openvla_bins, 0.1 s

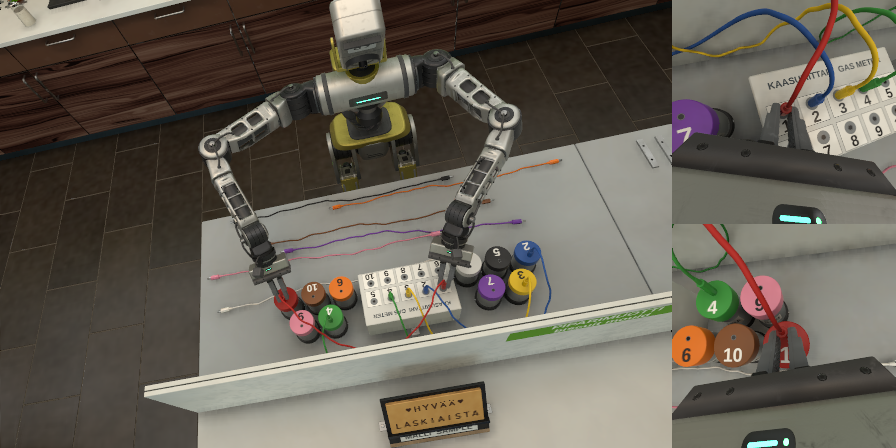R -158 212 1335, 32 87 36, -94 35 -1, 12. L 304 163 1273, -9 90 42, -93 -23 30, 12. Base. Camera 1351, -17 -48 -86

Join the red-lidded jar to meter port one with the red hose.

129 131 133 130 127 128 1 130 131 133 130 128 128 1 128 128 128
